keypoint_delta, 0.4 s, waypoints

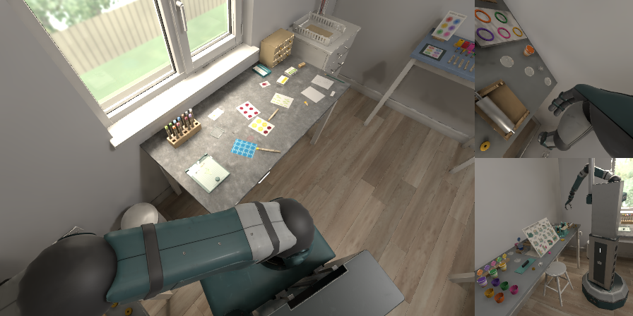R -515 749 -101, -8 95 31, -69 17 -71, 44, tips 15 18 124, 24 77 126, 7 76 125. Base. Head -28 58. Camera 1865, 0 85 53, 100 0 0

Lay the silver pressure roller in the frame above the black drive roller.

R530581494503499502498501495t500500500 B500500500
